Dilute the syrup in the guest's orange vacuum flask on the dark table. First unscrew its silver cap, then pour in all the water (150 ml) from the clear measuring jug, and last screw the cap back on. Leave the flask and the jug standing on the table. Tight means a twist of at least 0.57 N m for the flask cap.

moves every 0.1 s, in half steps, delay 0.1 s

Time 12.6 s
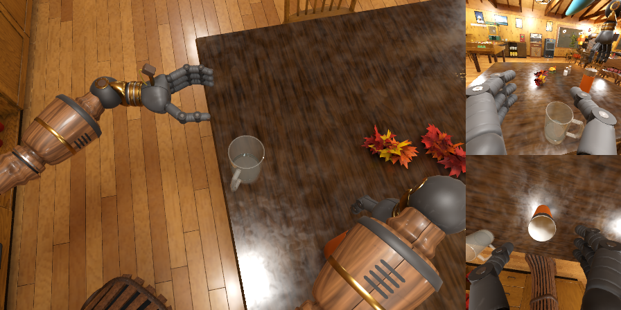C567 R565670279500600500546500411102t500439645i523559646m500559646r477559646e502629224 L479668361600503496496500400091t500555646i523447647m500447647r477447647e369653296

R502548507
R502564507i500495500m500495500r500494500
R502568504i500494500m500494500r500494500
R499558502i500494500m500494500r500494500
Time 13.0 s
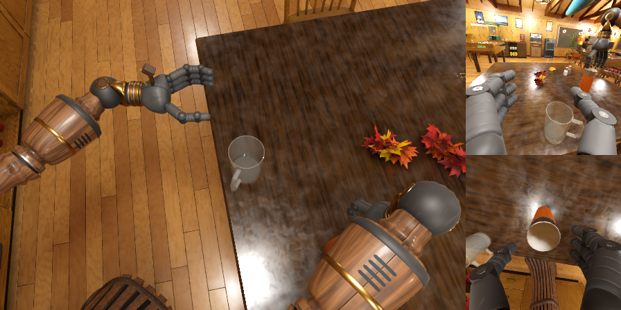C567 R565683281500600500546500411090t500445645i523552646m500552646r477552646e500631226 L479668361600503496496500400091t500555646i523447647m500447647r477447647e369653296

R499540502t500502500i500494500m500494500r500494500
R500520500t500504500i500494500m500494500r500494500
Rt500504500i500495500m500495500r500494500
Rt500505500i500495500m500495500r500495500
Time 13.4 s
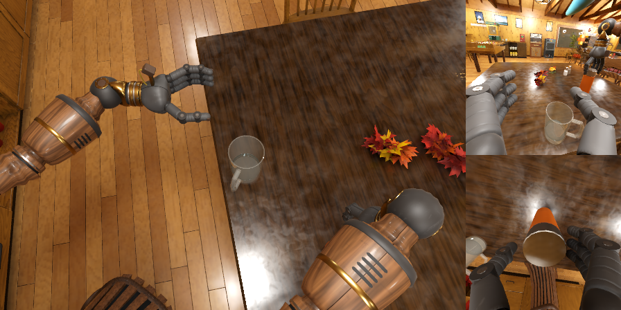C567 R565688281500600500546500411080t500447645i523545646m500545646r477545646e499631226 L479668361600503496496500400091t500555646i523447647m500447647r477447647e369653296

Rt500505500i500495500m500495500r500495500
Rt500505500i500495500m500495500r500495500
Rt500505500i500495500m500495500r500495500
Rt500505500i500495500m500499500r500495500
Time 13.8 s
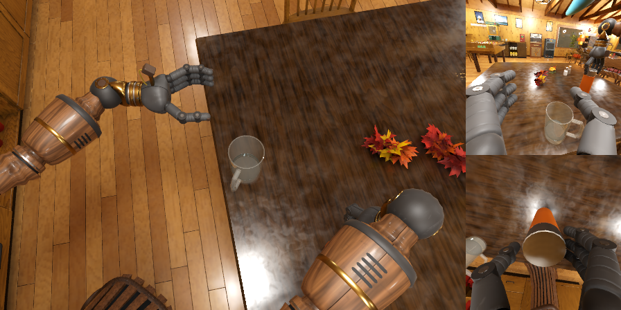C567 R565688281500600500546500411071t500452645i523540646m500541646r477539646e499632226 L479668361600503496496500400091t500555646i523447647m500447647r477447647e369653296

Rt500505500i500495500r500495500
Rt500505500i500495500m500501500r500495500
Rt500505500i500495500r500495500
Rt500505500i500495500r500495500
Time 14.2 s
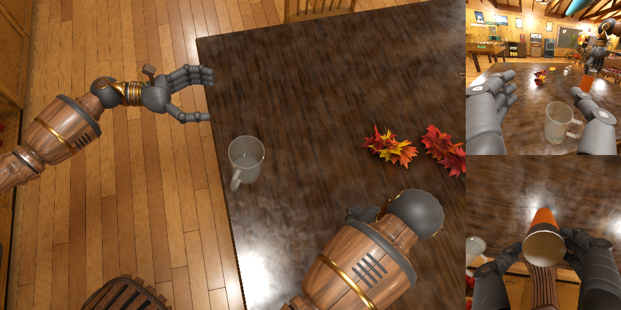C567 R565688281500600500546500411066t500458645i523534646m500541646r477533646e499632226 L479668361600503496496500400091t500555646i523447647m500447647r477447647e369653296

Rt500505500i500501500r500495500
Rt500501500i500501500r500499500
Rt500512499i500493499m500494500r500495499
Rt500524495i500486498m500487499r500488498
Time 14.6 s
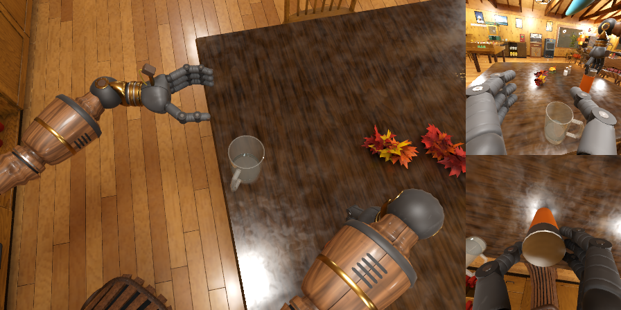C567 R565688281500600500546500411062t500460645i523534646m500541646r477532647e499632226 L479668361600503496496500400091t500555646i523447647m500447647r477447647e369653296

Rt500533490i500482496m500482497r500482495
hold
Rt500533490i500481496m500481497r500480495
hold
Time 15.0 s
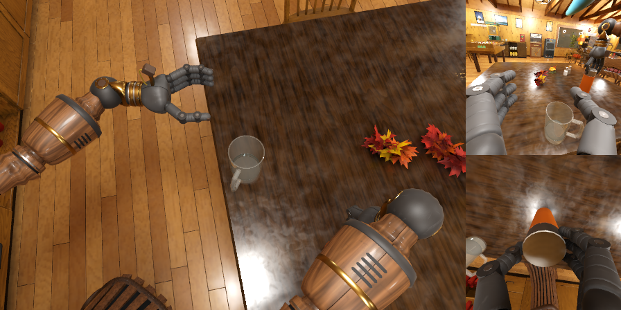C567 R565688281500600500546500411059t500463645i523532646m500539646r477531646e499632226 L479668361600503496496500400091t500555646i523447647m500447647r477447647e369653296

hold
hold
hold
hold
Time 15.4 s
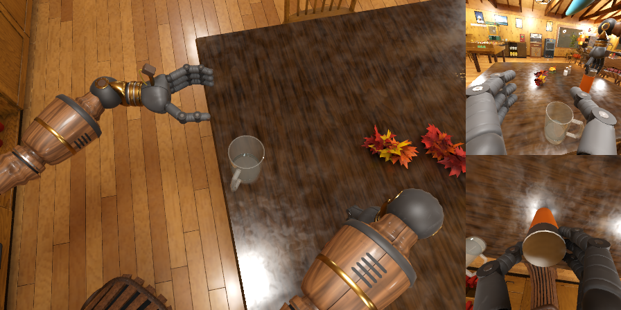C567 R565688281500600500546500411059t500463645i523532646m500539646r477530646e499632226 L479668361600503496496500400091t500555646i523447647m500447647r477447647e369653296

R498496499
hold
hold
R500472500
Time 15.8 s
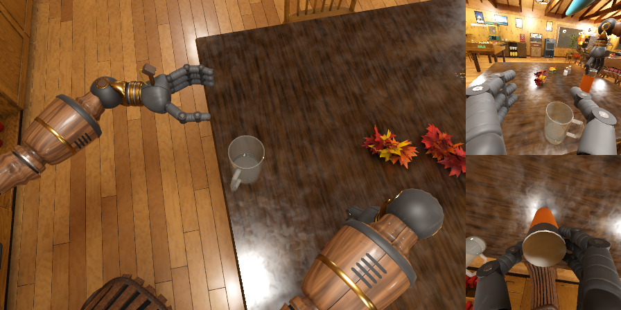C567 R565688281500600500546500411059t500463645i523532646m500539646r477530646e499632226 L479668361600503496496500400091t500555646i523447647m500447647r477447647e369653296

R496446505500502500500
R489420525500508500500
R479406548500514500500
R465412570500516500500
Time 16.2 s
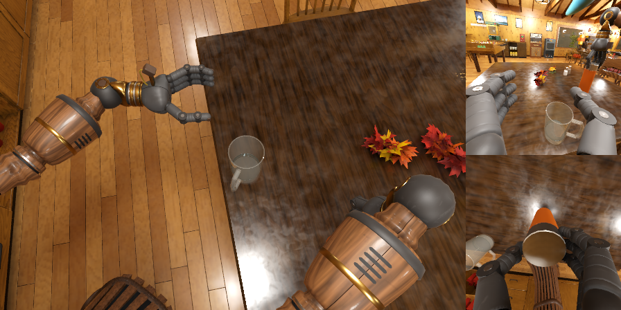C567 R563673286500600500540500408059t500463645i523532647m500539646r477530646e500629230 L479668361600503496496500400091t500555646i523447647m500447647r477447647e369653296

R455426585500516500500
R448440593500514500500
R445446593500512500500
R439452590500508500500
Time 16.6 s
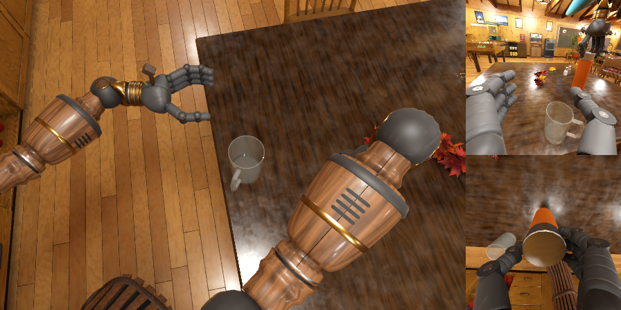C567 R552660306500600500530500405059t500463645i523532647m500539646r477530646e495623245 L479668361600503496496500400091t500555646i523447647m500447647r477447647e369653296

R435454589500506500500
R432458590500506500500
R428458588500506500500
R425460586500504500500
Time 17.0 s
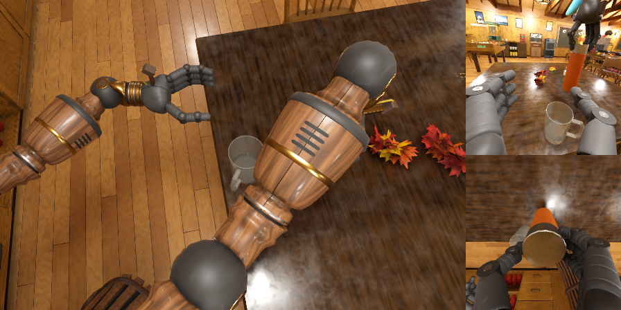C567 R537651326500600500525500403059t500463645i523532647m500539646r477530646e486615260 L479668361600503496496500400091t500555646i523447647m500447647r477447647e369653296

R422462583500504500500
R420462579
R417462576503504500500
R411464574
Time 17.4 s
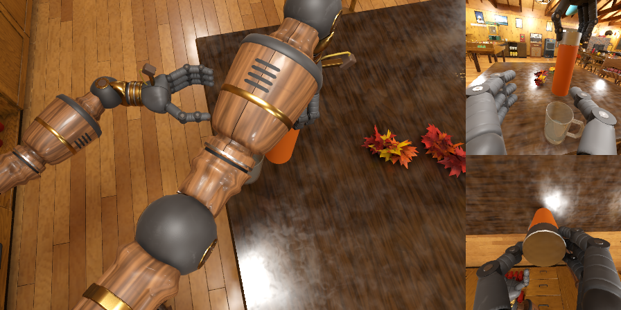C567 R519644344500600500522500403059t500463645i523532647m500539646r477530646e477605272 L479668361600503496496500400091t500555646i523447647m500447647r477447647e369653296

R410466570500504500500
R413468562500504500500
R420470552500504500500
R435476538502504501500
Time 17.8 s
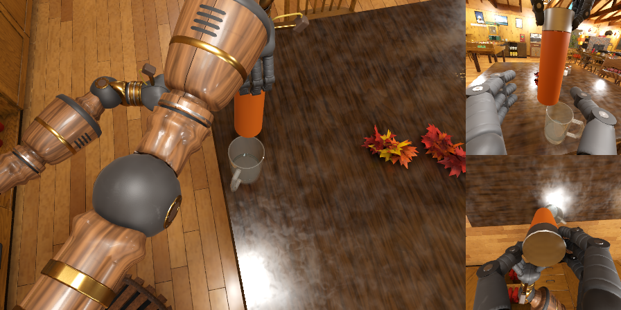C567 R500638358500600499520499402059t500463645i523532647m500539646r477530646e467594280 L479668361600503496496500400091t500555646i523447647m500447647r477447647e369653296

R454480526503504500500
R477488511
hold
hold
